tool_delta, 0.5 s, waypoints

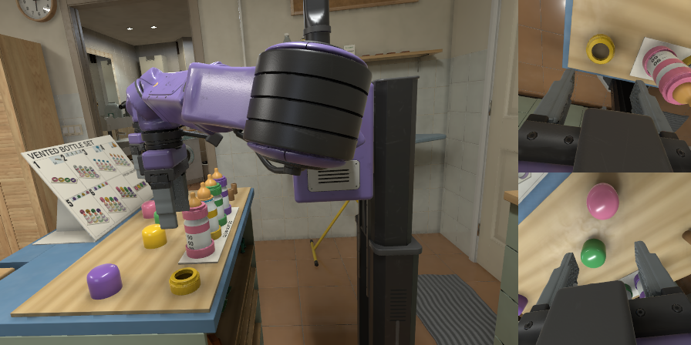R -348 183 897, 0 100 0, 49 1 87, 72. L -170 186 516, 0 100 0, 2 0 100, 71. Base. Camera 344, -2 23 97, 100 8 0

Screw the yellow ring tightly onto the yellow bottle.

R500500500 L499492606501500468500 B500500500
